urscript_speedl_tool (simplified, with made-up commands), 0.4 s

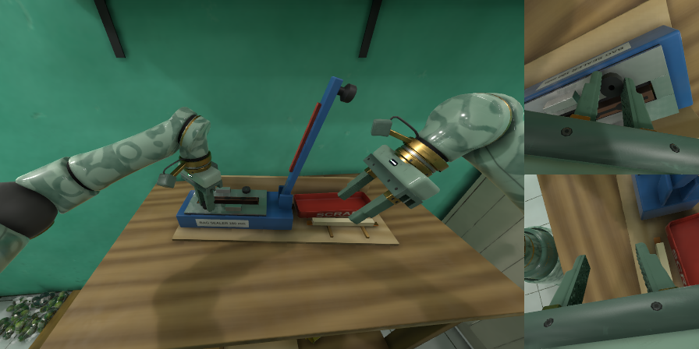R 179 249 258, -58 81 3, 4 -1 100, 55. L -153 337 354, 0 100 0, -77 0 64, 24. Base. Head 1 34. Camera 434, 0 56 83, 100 0 0

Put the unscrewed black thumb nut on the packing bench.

right: speedl(in_tool([0.000, 0.000, 0.000, 0.00, 0.00, 0.00]), a=5)
right: rq_move(127)
left: speedl(in_tool([0.000, 0.000, -0.015, 0.00, 0.00, 0.03]), a=5)
left: rq_move(254)
set_base([0.000, 0.000, 0.000])
set_head([0.00, 0.00])
